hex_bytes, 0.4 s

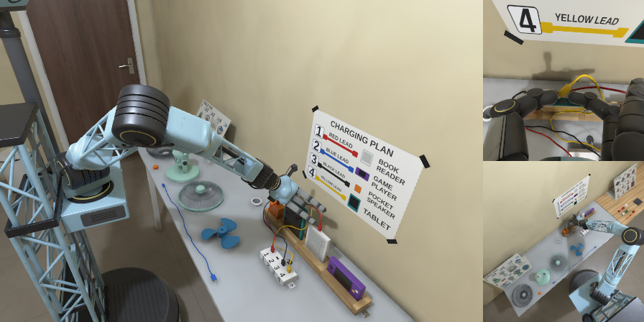R 252 733 928, 66 67 35, 48 -1 -88, 17, tips 0 -22 158, 30 121 160, 0 18 160, -30 124 158. Base. Camera 940, 1 52 86, 100 -2 0

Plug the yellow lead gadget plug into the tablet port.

800800800800800800EC58008167F08007B283E8007DA7E98007AF84A800800800
